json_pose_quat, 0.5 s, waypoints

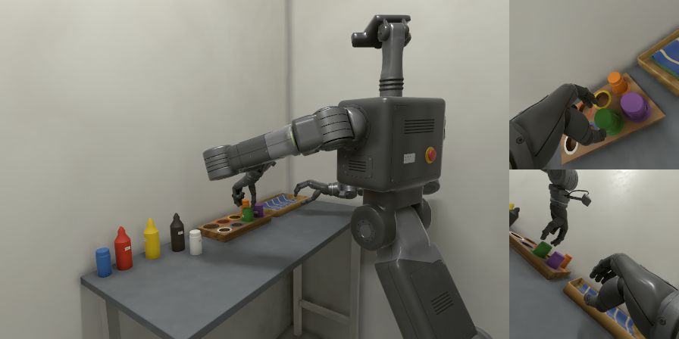R 493 -85 92, 55 54 -64, 45 45 77, 31, tips 15 24 124, 21 70 125, 4 70 125, -12 71 122, -28 73 109. L 523 185 102, 1 -5 -100, -94 -35 1, 54, tips 15 -13 124, 23 -82 126, 6 -81 126, -10 -40 66, -21 -39 59. Base. Camera -572 827 448, 84 -53 -16, -54 -84 -3
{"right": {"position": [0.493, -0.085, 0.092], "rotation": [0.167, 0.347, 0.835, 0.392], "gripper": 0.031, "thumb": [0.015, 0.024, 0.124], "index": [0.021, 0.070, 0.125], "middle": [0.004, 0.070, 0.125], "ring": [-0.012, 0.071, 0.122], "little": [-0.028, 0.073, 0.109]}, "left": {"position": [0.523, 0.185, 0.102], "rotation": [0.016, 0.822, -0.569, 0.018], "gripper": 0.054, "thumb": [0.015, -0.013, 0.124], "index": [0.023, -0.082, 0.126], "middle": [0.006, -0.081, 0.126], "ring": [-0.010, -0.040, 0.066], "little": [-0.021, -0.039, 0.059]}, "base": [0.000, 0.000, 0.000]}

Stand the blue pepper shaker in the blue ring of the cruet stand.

{"right": {"rotation": [0.168, 0.346, 0.836, 0.392], "thumb": [0.015, 0.023, 0.124], "middle": [0.004, 0.071, 0.125]}, "left": {"position": [0.486, 0.266, 0.164], "rotation": [0.019, 0.850, -0.526, 0.030], "gripper": 0.050, "thumb": [0.015, -0.014, 0.124], "index": [0.023, -0.079, 0.126], "middle": [0.006, -0.078, 0.125], "little": [-0.021, -0.039, 0.060]}}
